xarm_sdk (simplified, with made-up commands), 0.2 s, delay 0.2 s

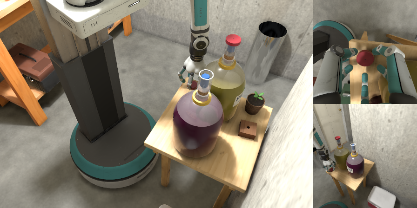R 354 310 37, -1 -2 -100, 86 -51 0, 69, tips 0 -42 147, 40 -13 146, 25 35 146, -25 35 147, -40 -13 146. Base. Camera 863 -427 964, -45 43 -78, 70 71 -1
arm.set_servo_cartesian([353.9, 310.1, 36.6, -179.8, 1.3, 59.0])
arm.set_gripper_position(371)
arm.move_thumb(0.0, -42.0, 146.5)
arm.move_index(40.4, -13.0, 146.4)
arm.move_middle(24.9, 34.5, 146.4)
arm.move_ring(-25.2, 34.8, 146.6)
arm.move_little(-40.1, -13.1, 146.5)
base.move(0.0, 0.0, 0.0)

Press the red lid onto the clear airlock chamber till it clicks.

arm.set_servo_cartesian([353.9, 311.7, 17.7, -179.8, 1.3, 59.0])
arm.set_gripper_position(286)
arm.move_thumb(0.0, -33.2, 146.5)
arm.move_index(33.6, -11.2, 146.4)
arm.move_middle(20.9, 27.8, 146.4)
arm.move_ring(-20.1, 27.9, 146.5)
arm.move_little(-31.8, -10.8, 146.5)
base.move(0.0, -0.1, 0.0)
